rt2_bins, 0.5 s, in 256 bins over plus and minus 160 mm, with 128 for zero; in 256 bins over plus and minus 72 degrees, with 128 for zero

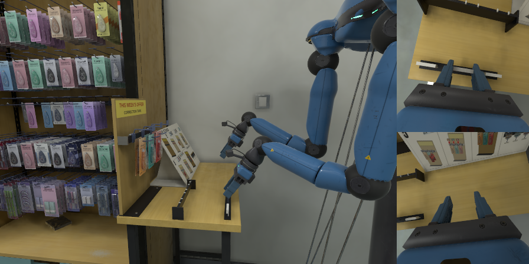R 495 -332 128, 57 -1 -82, 0 -100 1, 52. L 467 -31 55, 57 0 -82, 0 -100 0, 44. Base. Camera 456 785 410, 15 -98 -14, -99 -15 -2

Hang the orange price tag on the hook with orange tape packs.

0 128 128 128 128 128 128 114 146 137 207 128 128 128 164 128 128 128
